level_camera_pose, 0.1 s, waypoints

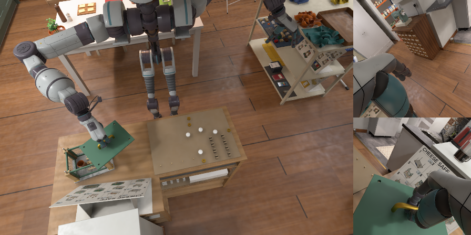R -422 979 456, 0 100 -1, 50 -1 -86, 0, tips 21 56 152, 34 66 154, 8 65 153. L 573 801 979, 1 100 0, -96 1 27, 119, tips 22 14 152, 30 -130 154, 6 -130 154. Base. Camera 1210, -3 86 52, 100 4 0
R395745364500600499550499414000t500500500i500500500m500500500 L643700495501600500404501527119t500500500i500500500m500500500 B500500500

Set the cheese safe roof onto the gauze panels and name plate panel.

R386745361500600498542499409000t503521491i497489496m499491495
